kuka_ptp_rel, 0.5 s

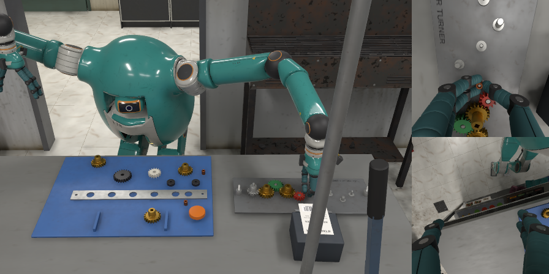R joints 138 111 -72 131 128 -108 -33, 301 -319 211, 0 0 -100, 0 100 0, 126, tips 0 -75 146, 12 74 147, -12 74 147. L joints 76 115 -73 72 -65 77 -10, 370 691 33, -2 2 -100, 97 23 -1, 0, tips 0 11 145, 12 -5 147, -12 -6 146. Torso joints 389. Base. Camera 1402 625 902, -80 -20 -56, -24 97 0

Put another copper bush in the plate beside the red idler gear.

R: PTP_REL {A1 0.02, A2 -0.03, A3 0.02, A4 0.02, A5 0.02, A6 0.00, A7 0.05}
L: GRIP(26.0)
L: SET_thumb({thumb_x 0.0, thumb_y 13.7, thumb_z 0.9})
L: SET_index({index_x 0.0, index_y -17.4, index_z 0.8})
L: SET_middle({middle_x 0.0, middle_y -16.4, middle_z 0.8})
